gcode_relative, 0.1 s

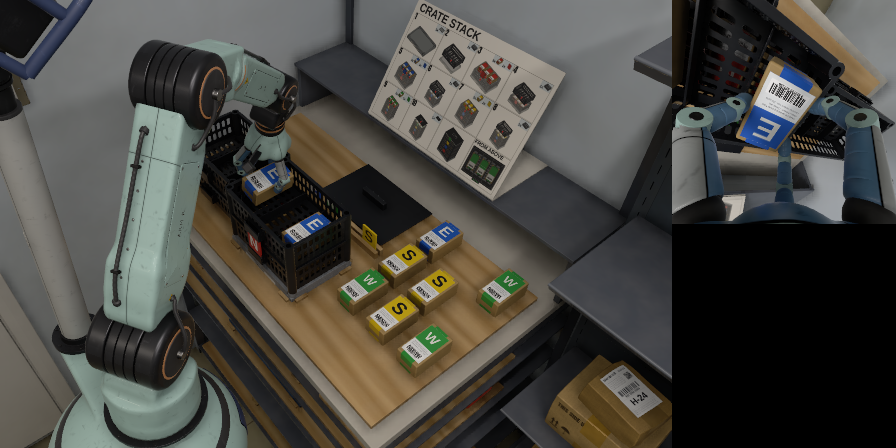R 405 322 204, -1 24 -97, -2 97 24, 66, tips 0 -47 147, 32 19 146, -33 20 146. Base. Camera -100 -584 1091, 43 55 -71, 79 -61 0

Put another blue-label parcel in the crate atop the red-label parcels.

G91 G1 X0.0 Y0.1 Z-4.0 A0.0 B0.0 C0.0 S50.3
